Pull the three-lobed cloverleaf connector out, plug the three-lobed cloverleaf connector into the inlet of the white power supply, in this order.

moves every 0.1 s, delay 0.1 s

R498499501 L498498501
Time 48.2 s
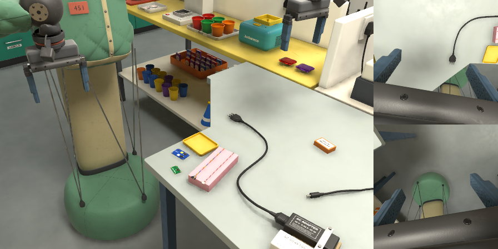C534 R421609434500600500412500452110e297574423 L580593476500600500412500452110e590555602

L496501494500499500500
L494505483500498500493
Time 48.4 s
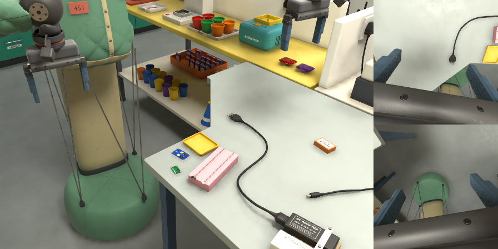C534 R421609434500600500412500452110e297574423 L580593476500600500412500452110e590555602

L491511470500497500500
L488516459500495500492
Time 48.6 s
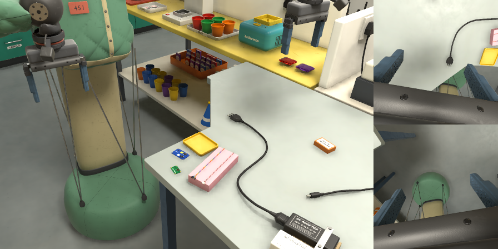C534 R421609435500600500412500453110e297574423 L579595472500600500413500451103e590555598

L485519453500494499500
R499499500 L485519452500494499493e491502445
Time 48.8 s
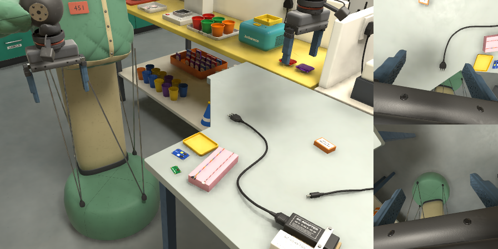C534 R421609434500600500412500452110e297574423 L576599462499600501415500447095e590556590

L485518453499495500500e489501446
L486518455499495500493
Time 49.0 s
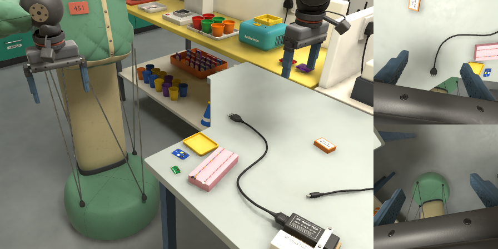C534 R421609434500600500412500452110e297574423 L573603452500600501418500443088e588556580

L486518455499494499500
L487518454499494499492
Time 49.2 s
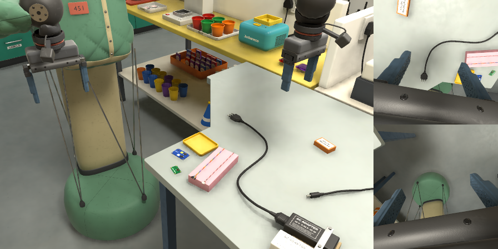C534 R421609434500600500412500452110e297574423 L570608442499600501420500440081e586556570

L486519452499494500500
L487519454499494500493
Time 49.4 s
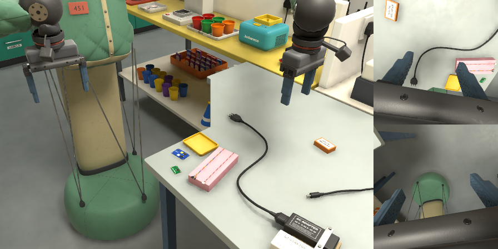C534 R420609434500600500412500453110e297574423 L568611434500600500422500438073e583558560

L487519454499495499500e476510446
L486518453499495499493e472508444
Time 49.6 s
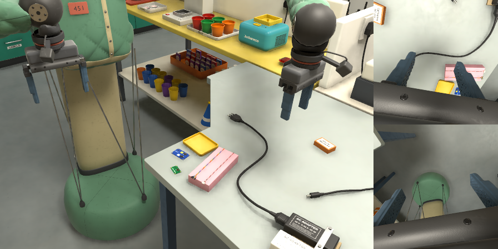C534 R421609434500600500412500452110e297574423 L565617421500600500425500433066e579560551

L486517454499494500500
L487519454500494500492
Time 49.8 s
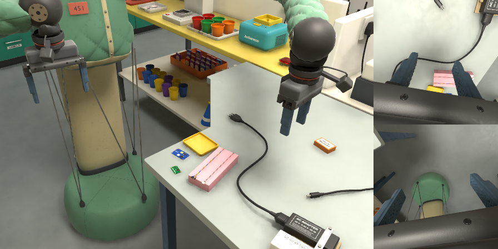C534 R420609434500600500412500453110e297574423 L562621411500600500428500431059e574561541

L488519455499494499500
L487520455499494499493
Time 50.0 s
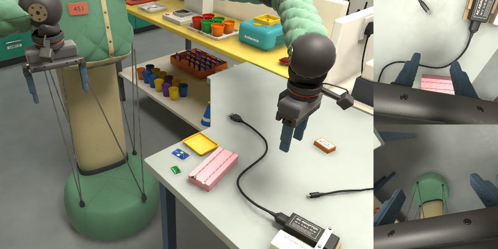C534 R420609434500600500412500452110e297574423 L559625401499600501431500428051e568563531

L489524458499495499500e457518446
L490528462499497500500
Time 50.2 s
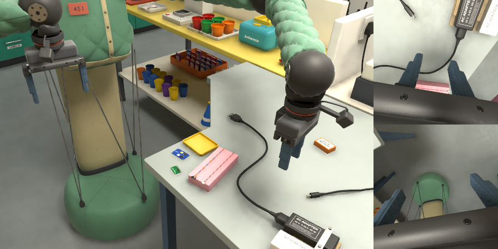C534 R420609434500600500412500452110e297574423 L557630391500600501434500425044e561566521

L492530468
L494532475
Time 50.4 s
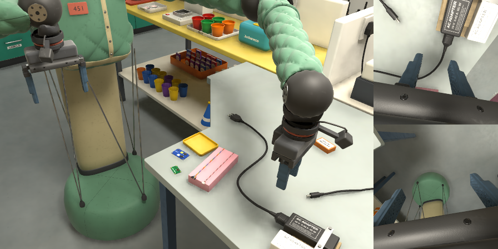C534 R420609434500600500412500452110e297574423 L554637383499600501436500423044e554569512

L496526482
L497519489
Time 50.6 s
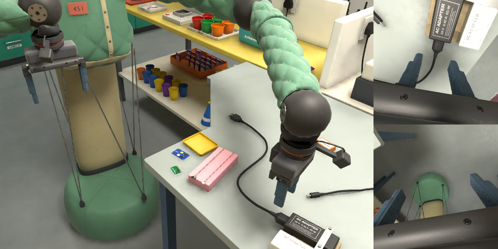C534 R420609434500600500412500453110e297574423 L553644377499600500436500423044e547574506

L499508496
L499503500
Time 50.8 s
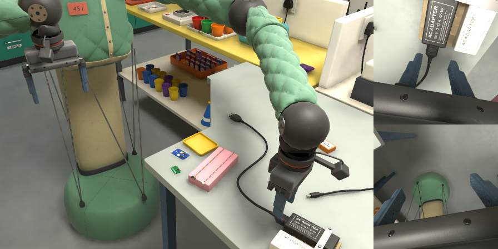C534 R420609434500600500412500452110e297574423 L552647375499600500436500423044e544577503

hold
hold
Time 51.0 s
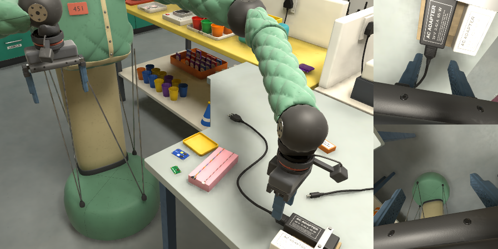C534 R420609434500600500412500452110e297574423 L552647375500600500436500423044e543577502

L501499502
L502502503
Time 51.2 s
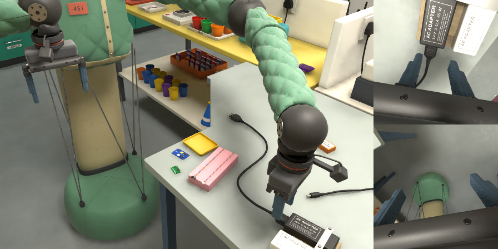C534 R420609434500600500412500453110e297574423 L552647375500600500436500423044e543577502

L503505504
L504509506
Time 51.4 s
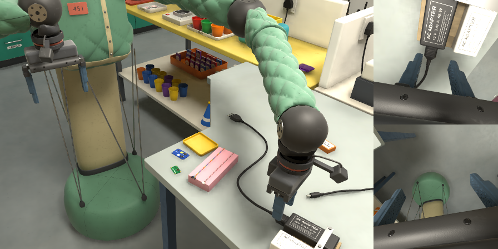C534 R420609434500600500412500453110e297574423 L553648375500600500436500423044e543578502

L504511506500499499500
L503513505e485511488
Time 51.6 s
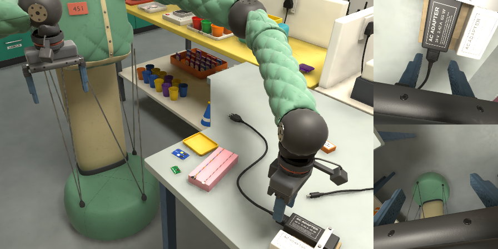C534 R420609434500600500412500452110e297574423 L554651376500600500436500423044e544579503

L501513504500500500492
L500510503
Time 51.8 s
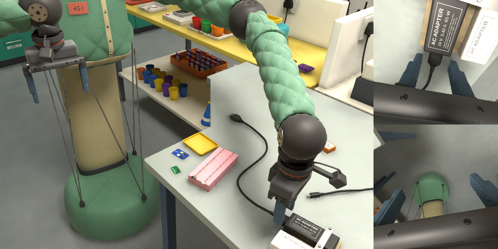C534 R420609434500600500412500452110e297574423 L554654376501600500436500423044e544580503

L500507503
L500502502
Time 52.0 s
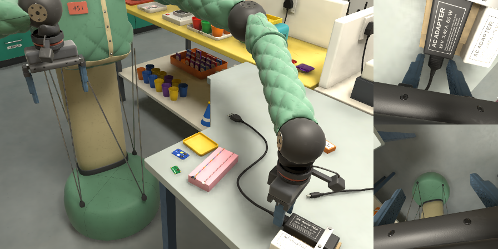C534 R420609434500600500412500452110e297574423 L554656377500600500436500423039e544581503

hold
L500498502500500500464
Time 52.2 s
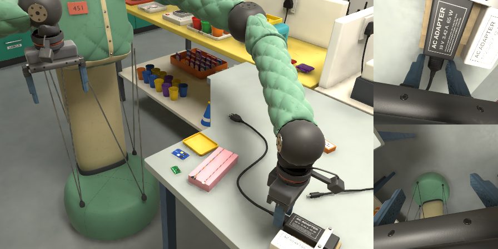C534 R420609434500600500412500452110e297574423 L554657377500600500436500423036e544582503

hold
hold
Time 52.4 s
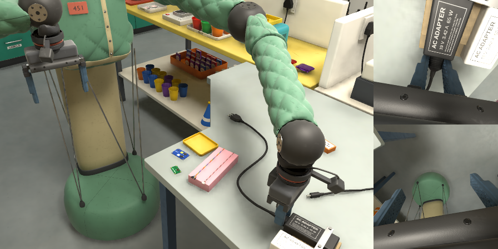C534 R420609434500600500412500452110e297574423 L554657377500600500436500423023e544582503

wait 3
L498498502
L497498503
L495498504
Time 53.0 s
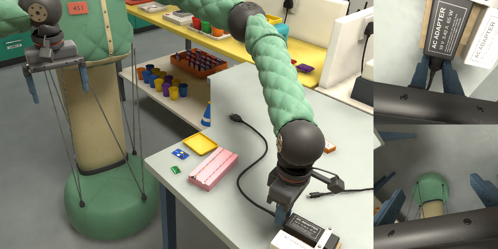C534 R420609434500600500412500452110e297574423 L554657377501600500436501423023e544582503

L493497506
L491497507
